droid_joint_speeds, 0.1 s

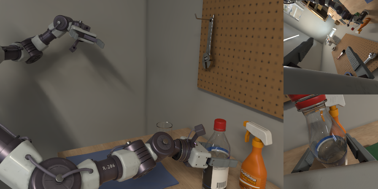R joints 42 30 -43 70 10 -32 -132, 808 -318 127, 96 -14 -26, -14 -99 0, 84. L joints 75 59 -40 95 -61 52 -90, 508 180 455, 4 -98 -17, 93 10 -35, 104. Torso joints 798. Camera 304 -829 517, 38 88 -28, 92 -40 0

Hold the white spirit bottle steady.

[0.00, 0.00, 0.00, 0.00, 0.00, 0.00, 0.00, 0.16, 0.00, 0.00, 0.00, 0.00, 0.00, 0.00, 0.00, 0.00, 0.000]
